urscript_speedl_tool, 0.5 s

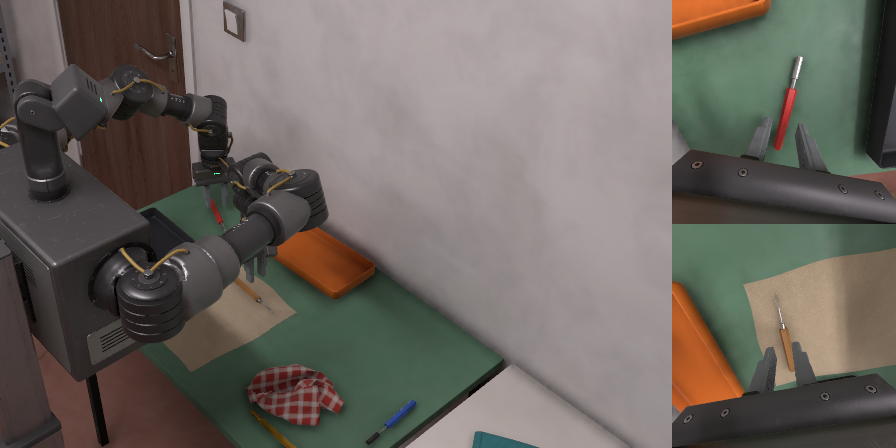R -127 1319 1495, 0 100 0, -74 0 -67, 23. L -258 1358 1827, 0 100 -1, -94 -1 -35, 33. Base. Camera 2182, 3 61 79, 100 -5 0

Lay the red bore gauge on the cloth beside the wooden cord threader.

speedl(in_tool([0.258, 0.009, -0.018, 0.01, 0.00, -0.92]), a=5) # right
rq_move(150) # right
speedl(in_tool([0.001, 0.000, 0.052, 0.02, 0.00, 0.00]), a=5) # left
rq_move(255) # left
set_base([0.000, 0.000, 0.000])
